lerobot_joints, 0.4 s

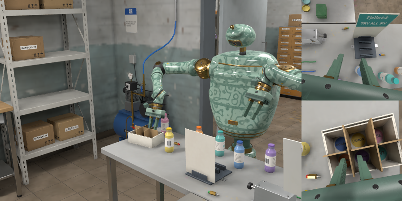R joints 52 88 -73 125 -140 64 29, 381 -403 78, 35 0 -94, 2 -100 1, 26. L joints 82 59 -61 125 -136 100 7, 475 215 295, 49 -22 -84, -43 -90 -1, 40. Torso joints 383. Base. Camera 1864 740 765, -76 -59 -26, -61 80 -3
{"right_j1.pos": 51.9, "right_j2.pos": 87.9, "right_j3.pos": -73.4, "right_j4.pos": 124.8, "right_j5.pos": -140.1, "right_j6.pos": 63.8, "right_j7.pos": 28.7, "right_grip.pos": 24, "left_j1.pos": 82.3, "left_j2.pos": 59.1, "left_j3.pos": -61.0, "left_j4.pos": 125.1, "left_j5.pos": -136.5, "left_j6.pos": 100.1, "left_j7.pos": 6.9, "left_grip.pos": 36, "t1.pos": 383.2, "forward.pos": 0.0, "left.pos": 0.0, "turn_left.pos": 0.0}

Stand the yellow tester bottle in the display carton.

{"right_j1.pos": 55.9, "right_j2.pos": 90.3, "right_j3.pos": -68.5, "right_j4.pos": 128.9, "right_j5.pos": -135.6, "right_j6.pos": 71.0, "right_j7.pos": 23.2, "right_grip.pos": 26, "left_j1.pos": 82.2, "left_j2.pos": 59.1, "left_j3.pos": -61.0, "left_j4.pos": 125.1, "left_j5.pos": -136.5, "left_j6.pos": 100.0, "left_j7.pos": 6.9, "left_grip.pos": 36, "t1.pos": 383.2, "forward.pos": 0.3, "left.pos": 0.2, "turn_left.pos": 0.0}
